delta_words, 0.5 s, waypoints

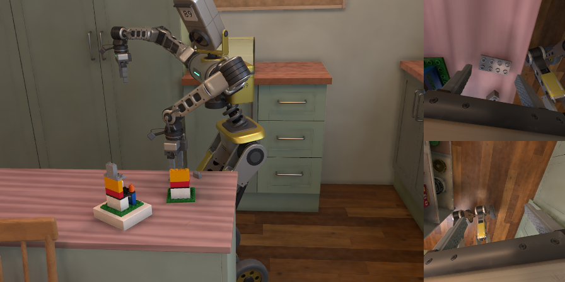R -435 471 2103, 0 100 0, -31 0 95, 110. L -150 687 1517, 1 100 0, 23 0 97, 82. Base. Camera 725, -1 36 93, 100 3 0

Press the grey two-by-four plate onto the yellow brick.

R right 0 L right 1 down 24 tipaway 0
